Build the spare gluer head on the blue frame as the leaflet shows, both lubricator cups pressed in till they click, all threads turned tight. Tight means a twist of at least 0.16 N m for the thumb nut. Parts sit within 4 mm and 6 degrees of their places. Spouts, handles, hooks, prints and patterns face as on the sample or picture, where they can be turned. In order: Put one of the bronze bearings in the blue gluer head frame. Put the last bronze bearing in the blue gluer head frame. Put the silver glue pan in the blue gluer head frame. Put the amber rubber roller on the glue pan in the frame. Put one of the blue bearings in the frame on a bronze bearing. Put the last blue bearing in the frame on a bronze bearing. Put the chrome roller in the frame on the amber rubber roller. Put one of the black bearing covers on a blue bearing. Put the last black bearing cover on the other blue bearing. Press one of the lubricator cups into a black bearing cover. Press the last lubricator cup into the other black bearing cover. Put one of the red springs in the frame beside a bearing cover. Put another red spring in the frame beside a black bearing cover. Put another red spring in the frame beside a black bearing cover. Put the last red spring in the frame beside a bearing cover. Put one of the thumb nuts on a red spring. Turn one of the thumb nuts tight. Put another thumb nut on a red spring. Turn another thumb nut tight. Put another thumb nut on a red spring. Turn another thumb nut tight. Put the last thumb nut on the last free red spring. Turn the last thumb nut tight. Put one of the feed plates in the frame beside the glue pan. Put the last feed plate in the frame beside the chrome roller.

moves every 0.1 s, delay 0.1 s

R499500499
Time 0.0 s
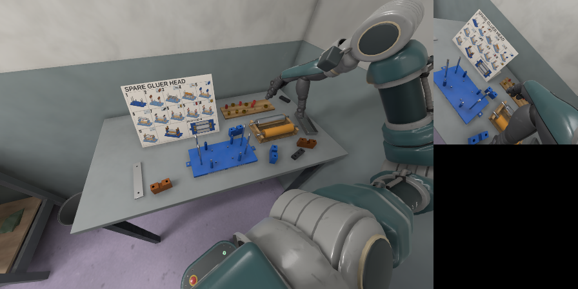C550 R553565346500600500442500582096t515488623i521606624m504606625r487607622l472604602e612573288 E465551

R499498499
R499494499e500496499
R499488499e500489498
R499483499e500483498
R499478499e500480499
R499474499e500477501
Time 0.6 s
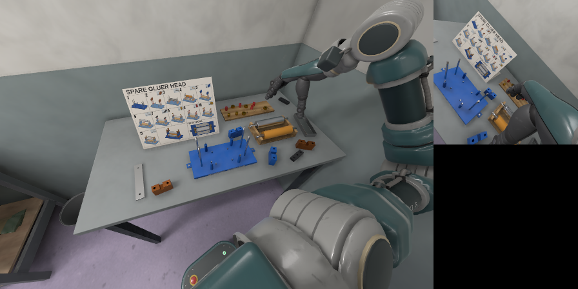C550 R552565346500600500442500582096t515488623i521606624m504606625r487607622l472604602e612573288 E465551

R499472499e500477502
R500476499e500479501
R500479499e500482499
R499480499e500481498
R499477499e500478499
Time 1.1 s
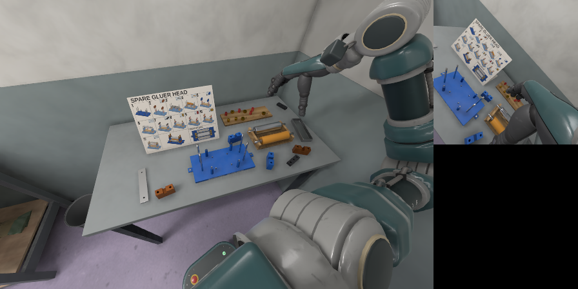C550 R553563346500600500442500582096t515488623i521606624m504606625r487607622l472604602e612572289 E465551

R499478499e500479498
R499478499e500479498
R499478499e500479498
R499476498e500477499
R499477498e501479498
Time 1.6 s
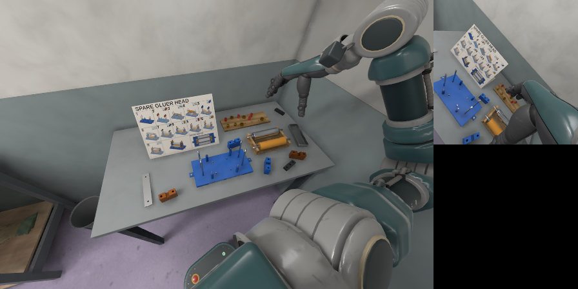C550 R552563346500600500442500582096t515488623i521606624m504606625r487607622l472604602e612572289 E465551

R499479499e500480499
R499480499e500481498
R499477499e500479499
R499477499e500479498
R499476499e500478499
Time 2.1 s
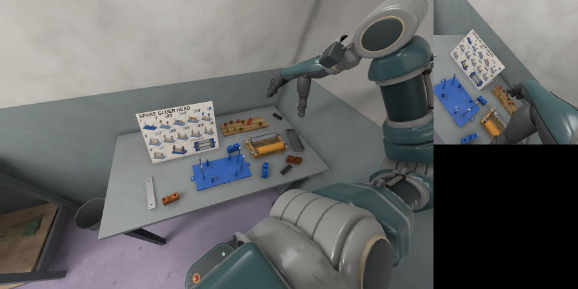C550 R552563346500600500442500582096t515488623i521606624m504606625r487607622l472604602e612571289 E465551

R499478499e501478498
R499481499e501481498
R499486499e501486496
R499491499e500491495
hold
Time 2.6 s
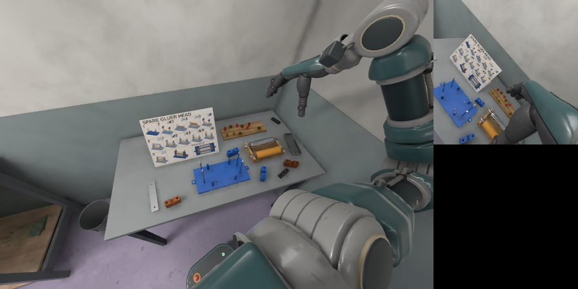C550 R552563346500600500442500582096t515488623i521606624m504606625r487607622l472604602e612572289 E465551

hold
hold
hold
hold
E507502
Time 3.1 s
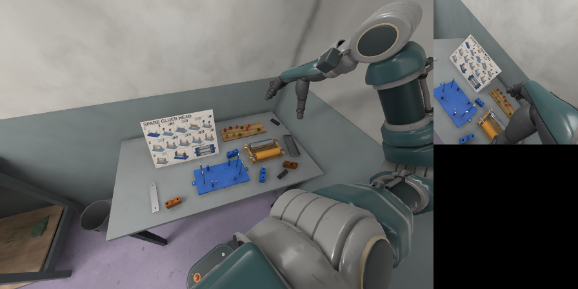C550 R552565346500600500442500582096t515488623i521606624m504606625r487607622l472604602e612573288 E465551

E530508
E562516
E593524
E610528
E606527
